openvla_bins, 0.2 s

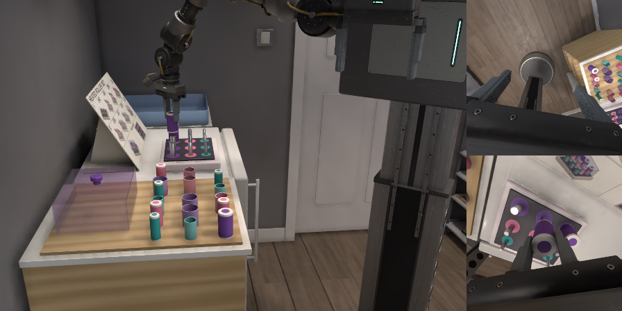R -217 -138 1597, 0 93 37, -72 -26 65, 37. L 240 -149 766, 0 93 37, -85 -19 49, 110. Base. Camera 622, 0 -93 -37

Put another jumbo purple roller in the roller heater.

128 137 131 128 128 128 64 128 128 128 128 128 128 255 128 128 128
